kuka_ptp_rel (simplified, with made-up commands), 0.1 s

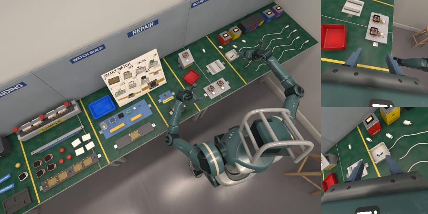R joints 72 57 -62 76 -108 56 27, 662 -402 992, 70 10 -71, -9 -97 -23, 63. L joints 41 23 -27 102 -106 88 -34, 485 48 954, 12 -72 -68, -99 -16 0, 70. Torso joints 364. Base. Camera 72 469 2159, 33 -10 -94, -35 -94 -2

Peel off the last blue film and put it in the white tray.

R: PTP_REL {A1 0.05, A2 0.24, A3 0.07, A4 0.29, A5 0.07, A6 0.16, A7 0.06}
R: GRIP(70.2)
